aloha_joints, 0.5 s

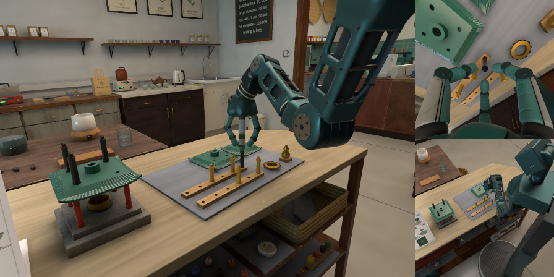R joints 51 14 106 22 -86 150, 375 -298 102, 0 0 -100, -97 26 0, 36, tips 0 -26 152, 22 13 152, -23 13 153. Torso joints 758. Base. Camera 164 429 360, 40 -87 -30, -91 -40 -4
[0.891, 0.244, 1.857, 0.389, -1.509, 2.612, 0.24, 0.000, -0.026, 0.152, 0.022, 0.013, 0.152, -0.023, 0.013, 0.153, 0.758, 0.000, 0.000, 0.000]

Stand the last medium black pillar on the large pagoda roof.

[0.890, 0.217, 1.773, 0.393, -1.407, 2.570, 0.13, 0.000, -0.018, 0.152, 0.015, 0.008, 0.152, -0.014, 0.008, 0.153, 0.758, 0.000, 0.000, 0.000]
